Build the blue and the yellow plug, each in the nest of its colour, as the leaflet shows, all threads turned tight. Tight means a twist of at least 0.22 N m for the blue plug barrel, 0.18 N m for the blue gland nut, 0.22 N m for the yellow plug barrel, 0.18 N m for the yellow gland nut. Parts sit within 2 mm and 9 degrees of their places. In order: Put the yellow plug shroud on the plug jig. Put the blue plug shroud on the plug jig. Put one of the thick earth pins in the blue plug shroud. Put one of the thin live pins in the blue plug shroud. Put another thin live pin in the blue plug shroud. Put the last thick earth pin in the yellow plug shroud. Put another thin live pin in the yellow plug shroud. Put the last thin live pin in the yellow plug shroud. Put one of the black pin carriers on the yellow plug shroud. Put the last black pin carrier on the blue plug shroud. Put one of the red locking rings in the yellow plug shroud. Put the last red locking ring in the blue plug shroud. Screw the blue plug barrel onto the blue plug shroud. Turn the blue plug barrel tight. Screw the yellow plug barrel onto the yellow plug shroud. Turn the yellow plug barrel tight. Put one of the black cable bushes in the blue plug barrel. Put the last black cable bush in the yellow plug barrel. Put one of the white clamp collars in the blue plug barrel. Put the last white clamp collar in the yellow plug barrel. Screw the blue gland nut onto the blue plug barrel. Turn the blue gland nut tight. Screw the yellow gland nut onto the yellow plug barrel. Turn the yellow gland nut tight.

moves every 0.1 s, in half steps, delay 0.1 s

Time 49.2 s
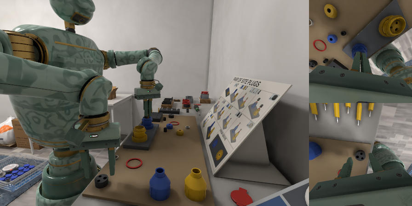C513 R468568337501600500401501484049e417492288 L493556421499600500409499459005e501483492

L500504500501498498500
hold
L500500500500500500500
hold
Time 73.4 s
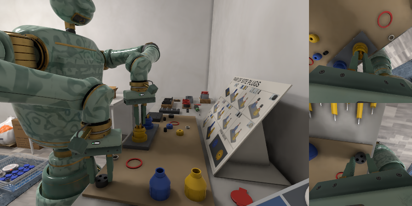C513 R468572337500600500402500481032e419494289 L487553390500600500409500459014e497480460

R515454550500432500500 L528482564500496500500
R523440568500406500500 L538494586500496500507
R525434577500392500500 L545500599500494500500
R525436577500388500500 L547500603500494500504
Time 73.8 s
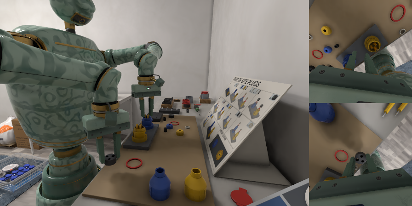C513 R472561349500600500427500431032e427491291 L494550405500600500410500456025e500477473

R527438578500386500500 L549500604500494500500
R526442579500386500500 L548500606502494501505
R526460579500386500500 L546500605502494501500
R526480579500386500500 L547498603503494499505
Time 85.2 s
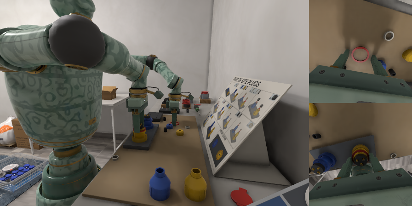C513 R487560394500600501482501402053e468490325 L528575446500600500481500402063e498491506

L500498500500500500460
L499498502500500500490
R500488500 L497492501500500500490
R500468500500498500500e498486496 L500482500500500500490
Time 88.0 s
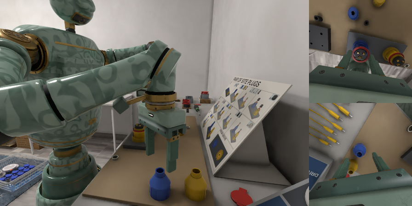C513 R505555330500600501439499579069e440518304 L492556424499600500482499402051e499474492

R500502500500496500500
hold
hold
R499528502 L497508501
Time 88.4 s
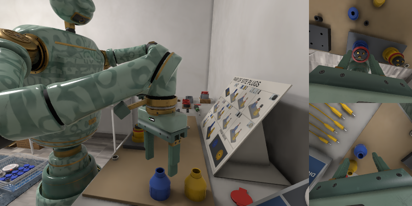C513 R506556330500600501436499577069e440520304 L492555424499600500482500402051e499474492

R499558502 L497516501
R499570502 L500516500
R500564500 L500514500
R500544500 L497514501
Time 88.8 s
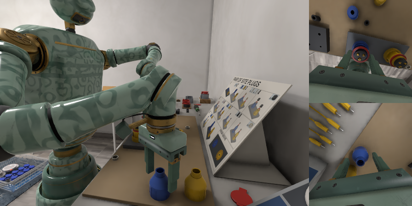C513 R506568330500600501436499577069e438526307 L492558424499600500482500402051e500475492

R500520500 L497514501
L500508500
R499500502501500498500
hold
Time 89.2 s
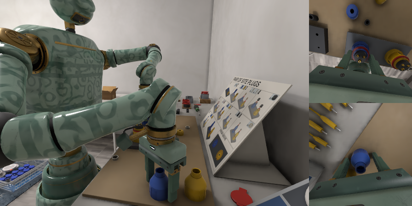C513 R506573330500600501436499577069e437529309 L492561424499600500481500402051e500477491

hold
R498500499500500500460 L500500500500500500512
R498500499500500500460
R500498500500500500460
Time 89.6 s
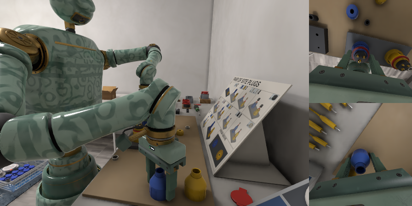C513 R506573330500600501436499577049e437530308 L492561424499600500481500402063e500477491

R500498500500500500490 L497500501
R498496503498500499490 L497496501
R496486511498498499490 L499476502
R494468527500492500500 L501454503501500498497
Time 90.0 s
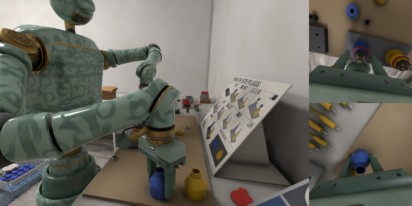C513 R506572331501600501436500577049e437530308 L492560424499600500482500402063e500477491

R491442552500484500500 L510446519
R489422576500476500500 L521454544500500500491
R489412593499472502500 L539472577
R486412602501468503500 L555490605500500500491
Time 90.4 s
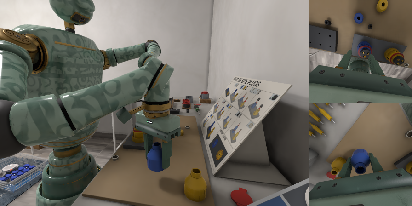C513 R504559343501600500426501567049e441524308 L496550431500600500481500402051e498471497

R485424604502468501500 L563500616
R485442607502468501500 L563500619500500500491
R485466607502466501500 L562500618
R485486607500466500500 L559502612503500499497
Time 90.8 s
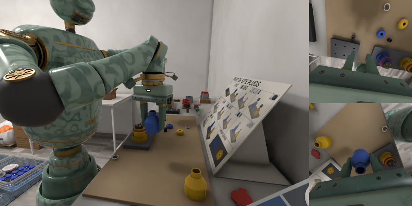C513 R501545365501600500412500548049e453513312 L509549455500600499481499402033e490474520

R486496605500468500500 L546512586
R486498602502468501500e547488559 L530520556
R486500602502468501500 L515516527
R486498602500468500500
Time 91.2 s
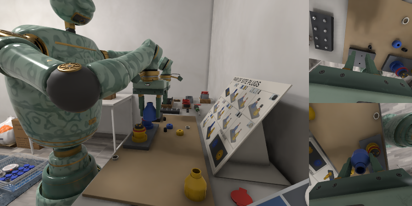C513 R498544388500600500403500525049e464510324 L518553471500600500482500402030e483478532

R486498602501468498500
R485498604503468499500
R486500602502468501500
R488502594500470500500
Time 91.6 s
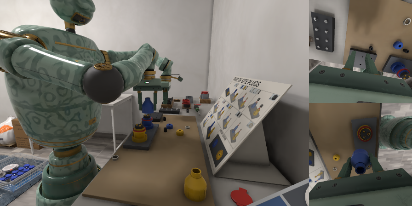C513 R494544410500600500400500501049e472510341 L518553472500600500481500402030e483479533

R490516577501476498500e506526575
R492530555501482498500
R495534529503490499500
R499528511
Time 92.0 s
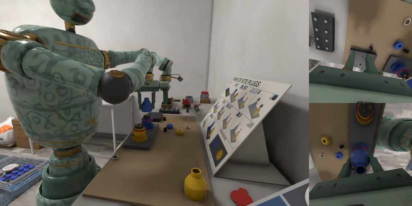C513 R492549425500600500401500484049e474514357 L518553472500600500481500402030e483479533

R499516502
hold
hold
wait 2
R500510500
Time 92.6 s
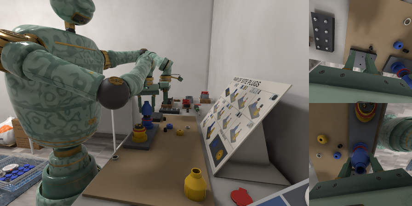C513 R492552426500600501401500484049e473518358 L518553472500600500481500402030e483479533

R501520498
R498518499498498499500
R498512499
R500508500500500500500
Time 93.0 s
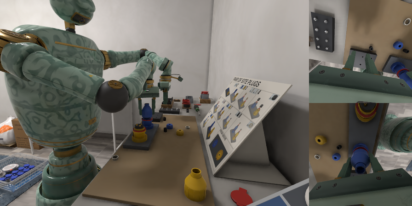C513 R493555425500600501401500483049e472521359 L518553472500600500481500402030e483479533

R500508500
hold
hold
R501502498498548499500
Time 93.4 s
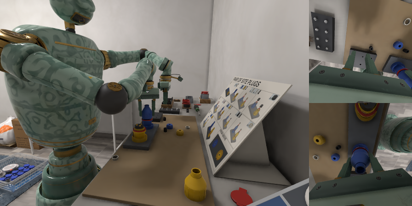C513 R493556426500600501401500483049e471522359 L518553472500600500481500402030e483479533

R501502498498596499500e510476490
R501502498500616500500
R501502498498618499500
R499502497498618499500e510466490
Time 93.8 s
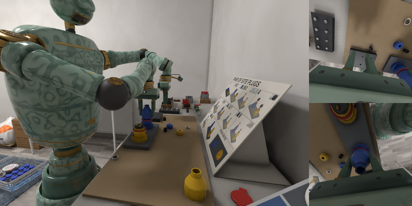C513 R493556426500600501408499538049e473518357 L518553472500600500481500402030e483479533

R499502497500618500500
R499502497500616500500
R499502497500616500500
R499502497500616500500
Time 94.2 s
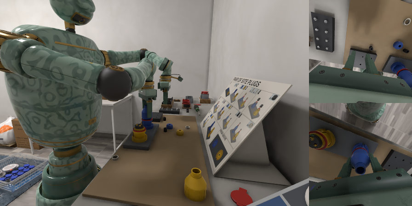C513 R493556425500600501470499595049e475510355 L518553472500600500481500402030e483479533

R498502499500616500500e506468497
R498502499500618500500
R498502499500616500500
R498502499500616500500
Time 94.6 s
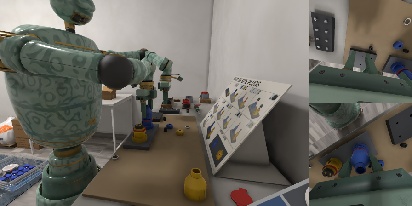C513 R493556425500600501554499584049e477502354 L518553472500600500481500402030e483479533

R498502499500616500500
R498502499500616500500e502472501
R498502499500616500500
R498502499500616500500
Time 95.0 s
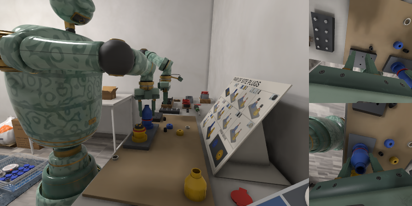C513 R493556425500600500599500513049e478494354 L518553472500600500481500402030e483478533

R498502499500616500500
R498502499500616500500
R500502500501616498500
R500502500501616498500
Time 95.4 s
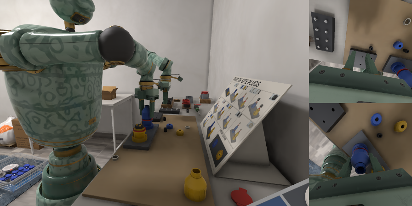C513 R492556425500600500573501432049e478486355 L518553472500600500481500402030e483478533

R500502500500616500500
R500502500500616500500
R500502500498616499500
R500502500499618497500
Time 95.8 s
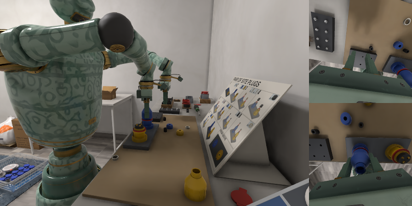C513 R492556425499600501496501400049e477477358 L518553472500600500481500402030e483478533

R500500500499608497500
R500500500498568499500
R501500498500524500500
hold
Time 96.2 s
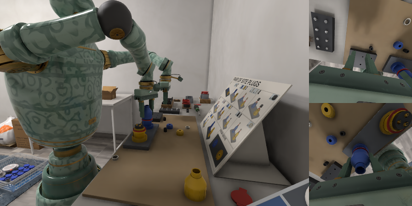C513 R492557426499600500431500428049e476470362 L518553472500600500481500402030e483478533

hold
R500500500498498499512
hold
hold
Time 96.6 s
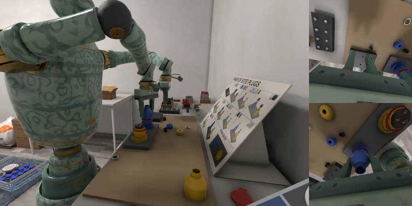C513 R492557426499600501429500429050e476470362 L518553472500600500481500402030e483478533

R498500499
R498500499500492500500
R498500499500452500500
R498500499500406500500
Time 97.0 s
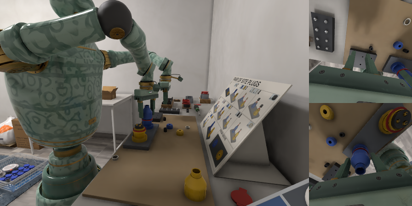C513 R493557425500600500431500427061e476470362 L518553472500600500481500402030e483478533

R498498499500384500500
R500498500500382500500
R500500500500382500500
R500500500500384500500e503546486
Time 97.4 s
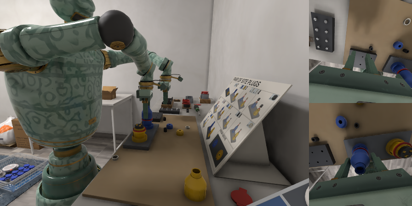C513 R492557425500600500503500400061e477478358 L518553472500600500481500402030e483478533

R500500500500384500500
R498500499500382500500
R497500501498382499500
R499500502498380499500
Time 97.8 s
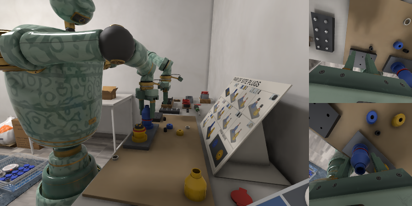C513 R493557425499600501579501438061e478487355 L518553472500600500481500402030e483478533

R499500502500380500500
R498500499500384500500
R498498499500382500500e498542496
R500498500500382500500
